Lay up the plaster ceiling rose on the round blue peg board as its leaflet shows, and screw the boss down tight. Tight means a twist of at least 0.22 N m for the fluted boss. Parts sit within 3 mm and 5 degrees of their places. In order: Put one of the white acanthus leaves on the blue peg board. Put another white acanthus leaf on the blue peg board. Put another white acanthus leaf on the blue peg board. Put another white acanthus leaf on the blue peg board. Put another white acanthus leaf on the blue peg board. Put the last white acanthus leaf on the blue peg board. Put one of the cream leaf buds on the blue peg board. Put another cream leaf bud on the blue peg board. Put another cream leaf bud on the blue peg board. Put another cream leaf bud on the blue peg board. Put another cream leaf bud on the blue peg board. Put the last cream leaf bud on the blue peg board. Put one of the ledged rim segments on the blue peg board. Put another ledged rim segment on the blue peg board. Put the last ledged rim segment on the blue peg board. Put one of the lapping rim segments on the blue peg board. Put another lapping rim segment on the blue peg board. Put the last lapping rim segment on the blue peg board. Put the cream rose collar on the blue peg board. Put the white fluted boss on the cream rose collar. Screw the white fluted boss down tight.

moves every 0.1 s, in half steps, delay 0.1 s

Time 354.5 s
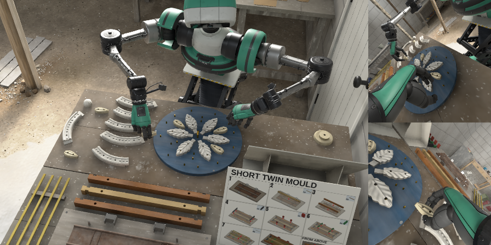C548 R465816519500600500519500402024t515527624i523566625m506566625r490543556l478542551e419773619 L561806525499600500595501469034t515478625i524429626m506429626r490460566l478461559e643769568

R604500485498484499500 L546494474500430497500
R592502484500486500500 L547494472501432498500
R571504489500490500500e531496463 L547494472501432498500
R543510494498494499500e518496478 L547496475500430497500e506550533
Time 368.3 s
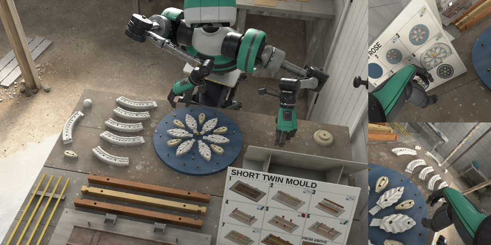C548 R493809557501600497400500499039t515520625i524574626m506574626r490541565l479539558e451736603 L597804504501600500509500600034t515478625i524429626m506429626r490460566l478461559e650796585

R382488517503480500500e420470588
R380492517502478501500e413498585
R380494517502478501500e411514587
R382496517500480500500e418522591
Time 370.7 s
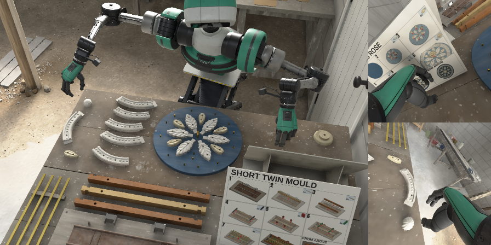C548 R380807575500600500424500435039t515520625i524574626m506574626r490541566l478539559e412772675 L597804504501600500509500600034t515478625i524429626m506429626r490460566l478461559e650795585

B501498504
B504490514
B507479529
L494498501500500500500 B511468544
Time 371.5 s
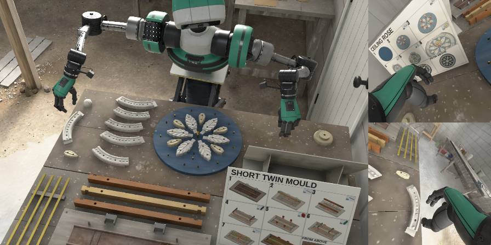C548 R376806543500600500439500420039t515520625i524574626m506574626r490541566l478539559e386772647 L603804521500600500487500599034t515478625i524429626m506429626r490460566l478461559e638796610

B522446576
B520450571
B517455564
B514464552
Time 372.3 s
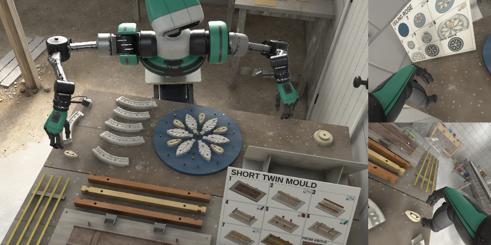C548 R381807501500600500463500407039t515520625i524574626m506574626r490541566l478539559e363772605 L606804541501600500461500592034t515478625i524429626m506429626r490460566l478461559e615796637

hold
hold
hold
hold
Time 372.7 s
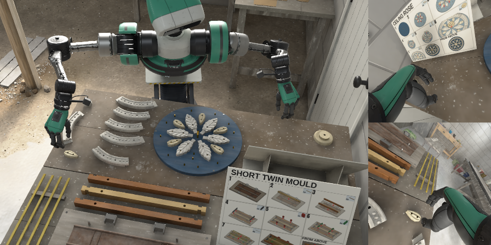C548 R382807502500600500463500407039t515520625i524574626m506574626r490541566l478539559e363772605 L606804542500600500461500592034t515478625i524429626m506429626r490460566l478461559e615795637

hold
hold
R501516506
R500536507497502500500
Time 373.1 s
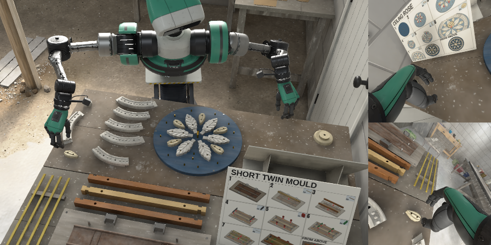C548 R382807502500600500463500407039t515520625i524574626m506574626r490541566l478539559e363772605 L606804541500600500461500592034t515478625i524429626m506429626r490460566l478461559e615795637

R500554507
R502556504
R502546501
R500530500
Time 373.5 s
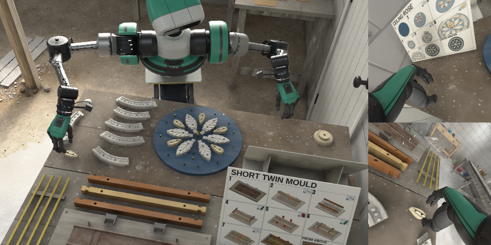C548 R382817503500600499462499407039t515520625i524574626m506574626r490541566l478539559e363774607 L606804541500600500461500592034t515478625i524429626m506429626r490460566l478461559e615795637

R500516500
hold
hold
hold
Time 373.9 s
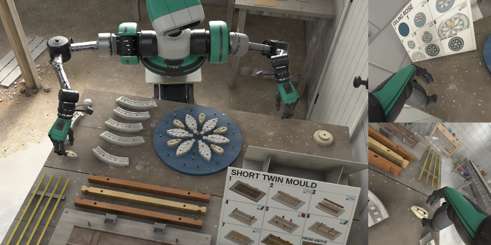C548 R382820503500600499462499407039t515520625i524574626m506574626r490541566l478539559e363775607 L606804541500600500461500592034t515478625i524429626m506429626r490460566l478461559e615795637

R500500500
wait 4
R499500502
hold
hold
hold
R499510502
R499520502
R499530502500502500500
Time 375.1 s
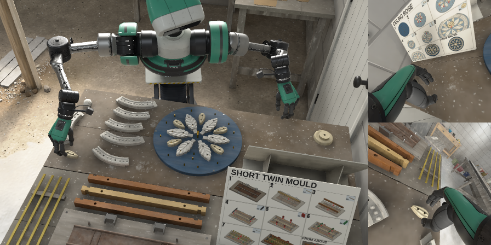C548 R382821503500600499462499407039t515520625i524574626m506574626r490541566l478539559e362775607 L606804541500600500461500592034t515478625i524429626m506429626r490460566l478461559e615795637

R500530500t500503500i500496500m500496500
R500528500t500506500i500494500m500494500
R500520500i500494500m500494500
R500510500t500505500i500494500m500494500
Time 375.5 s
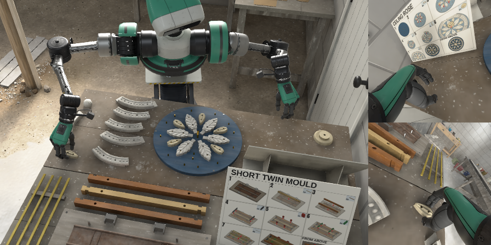C548 R382827503500600499461499408031t515524625i524570626m506569626r490541566l478539559e362776607 L606804541500600500461500592034t515478625i524429626m506429626r490460566l478461559e615795637

R500504500t500505500i500494500m500494500
Rt500500499i500494500m500499500
Rt500505499i500498499m500498499
Rt501510497i499496498m500496497r500500497l501501498
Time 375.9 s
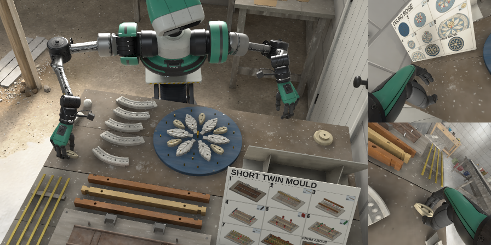C548 R382828503500600498462498408026t515525625i524565626m506566626r490541566l478539559e362776607 L606804541500600500461500592034t515478625i524429626m506429626r490460566l478461559e615795637

R500488500t501515496i499495498m500494497
R502468501500498500500r500500497l501500497
R520448499500490500500t501513497r500500497l500500498
R553440498500480500500i499494498m499494498r500500497l500500498
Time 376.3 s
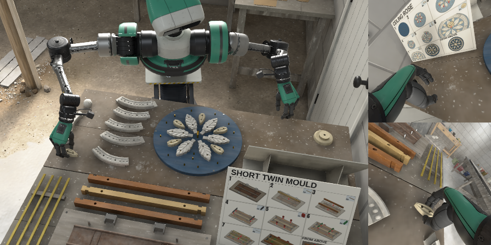C548 R382824503500600499462499407023t515527624i524565625m507566625r490541563l479539557e362776607 L606804541500600500461500592034t515478625i524429626m506429626r490460566l478461559e615796637

R586448497500468500500r500500497l500500498
R606468497500458500500
R616488496500454500500r500501497l501501498e509476463
R620498497501452498500e513472458
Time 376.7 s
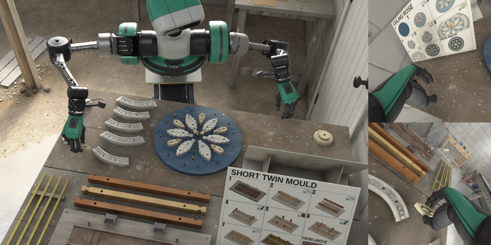C548 R399816502500600499485499401023t515527624i524565625m506565625r490540560l479539554e363773604 L606804541500600500461500592034t515478625i524429626m506429626r490460566l478461559e615795637

R620498497501454498500r500501497l500501498e520470455
R620500497500454500500e525472451
R618500496500452500500e527474445
R618500496500452500500r499501499l500501499e533472443
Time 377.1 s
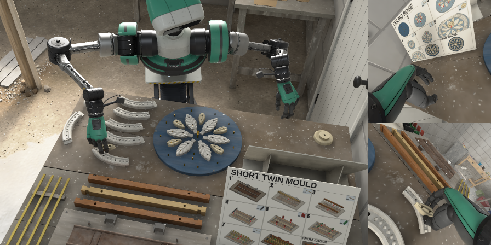C548 R424816501499600499518499402023t515527624i524566625m506565625r490542557l479541552e367767594 L606804542500600500461500592034t515478625i524429626m506429626r490460566l478461559e615795637

R618498496501452498500e537472441
R618498496500454497500e544474438
R618498496500454497500
R618500496498454499500
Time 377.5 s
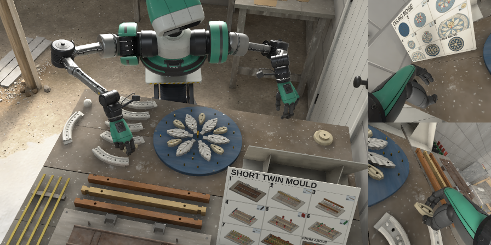C548 R448816499500600499549500413023t515527624i524566625m506565625r490542556l478542551e374762582 L606804541501600500461500592034t515478625i524429626m506429626r490460566l478461559e615795637

R618500496500452500500
R619500494500452497500e569494434
R619500494500452497500
R619498494498454499500
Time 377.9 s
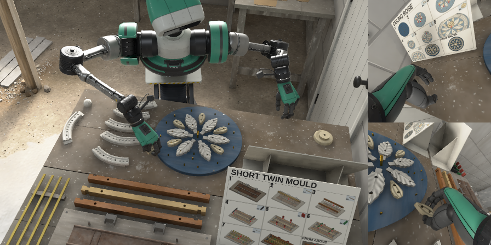C548 R472816498500600500575500434023t515527624i524566625m506565625r490542556l478542551e387760568 L606804541501600500461500592034t515478625i524429626m506429626r490460566l478461559e615795637

R618498496500454500500
R619498494500454497500e593522446
R614500495500454497500e597522454
R607500495498458499500e598522462
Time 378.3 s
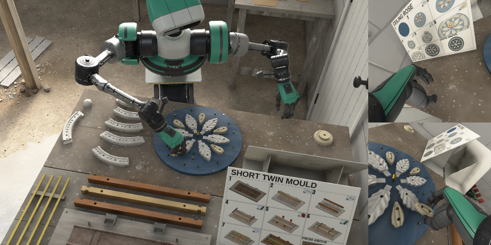C548 R496816497500600500592500461023t515527624i524566625m506565625r490542556l478542551e404762556 L606804541501600500461500592034t515478625i524429626m506429626r490460566l478461559e615795637

R583504498498468499500e580522474
R550510499498482499500
R520510499498492499500
R506506499
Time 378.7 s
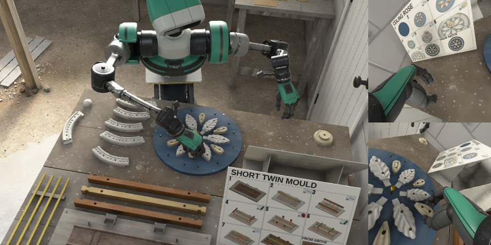C548 R511817496500600499598500480023t515527624i524566625m506565625r490542556l478542551e420766550 L606804541500600500461500592034t515478625i524429626m506429626r490460566l478461559e615795637

hold
hold
hold
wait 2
R500508500501500498500
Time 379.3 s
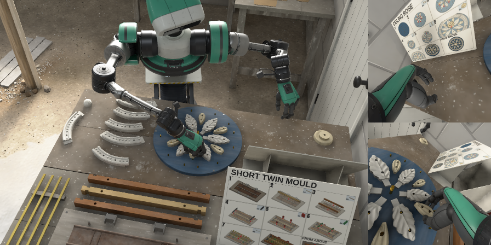C548 R511818496500600499598500481023t515527624i524566625m506565625r490542556l478542551e421767550 L606804541500600500461500592034t515478625i524429626m506429626r490460566l478461559e615795637

R500516500502500497500
R498520499502500497500
R500518497
R501518498
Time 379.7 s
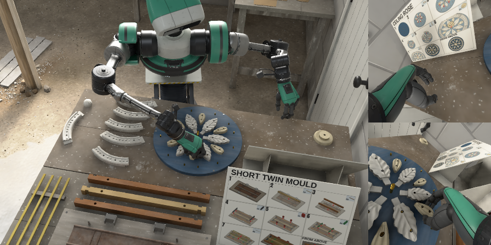C548 R511821496502600500598498481023t515527624i524566625m506565625r490542556l478542551e421770550 L606804541500600500461500592034t515478625i524429626m506429626r490460566l478461559e615795637

R502518501
R499510502
R499504502
hold
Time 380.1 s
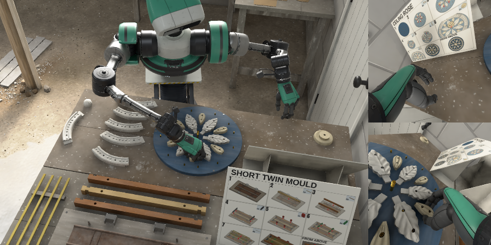C548 R511824496502600500598498481023t515527624i524566625m506565625r490542556l478542551e421771549 L606804541500600500461500592034t515478625i524429626m506429626r490460566l478461559e615795637

hold
R500500500t500506499i499496499m500497499 L478500507500514500500t500504500i500496500m500496500
Rt499500500i500499500m500499500 L453500511500530500500t500506500i500493500m500494500
Rt500499500i500501500m500501500 L427500517500548500500
R499496502t500499500i500502500m500502500 L410500519500560500500
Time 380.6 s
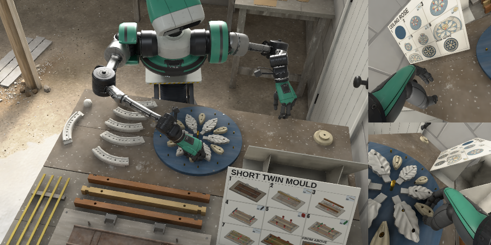C548 R511824496502600500598498481025t515526624i524566625m506566625r490542556l478542551e421771549 L602804542501600500470500595040t515481625i524425626m506425626r490460566l478461559e615797638

R499494502t500499500i500503500m500503500 L399500521499568502500
R500488500t500498500i500503500m500503500 L395500523499570502500
R497478500i500503500m500503500 L395500523499570502500
R496468502r500498503l500498504 L402502524500566503500
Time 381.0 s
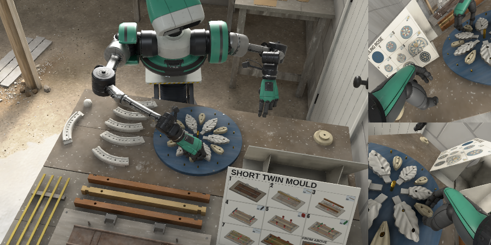C548 R511823496502600500598498481029t515524624i524569625m506569625r490542556l478542551e421771550 L583804547501600499513500599046t515484625i524422626m506423626r490460566l478461559e614799638

R496474502r500498506l500499503 L435500515500544503500e503498485
Rm500501500r500499505l501497504e499490502 Le497518483
Rr500500502l501499504 Le491536479
R501498498r500500502l501499504 L500500500e486542475
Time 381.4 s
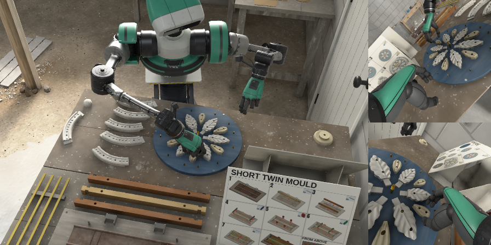C548 R511819496502600500598498481033t515523624i524571625m506571625r490540561l478540555e420769550 L570805550501600499543500590046t515484625i524422626m506423626r490460566l478461559e614800635

Rt500499500r500500502 Le484544471
Rr500500502 Le482544467
Rr500500502l500500501 Le478544465
R494498501t500498500i500503500m500502500r500500502 L496498499500504500500e477542464
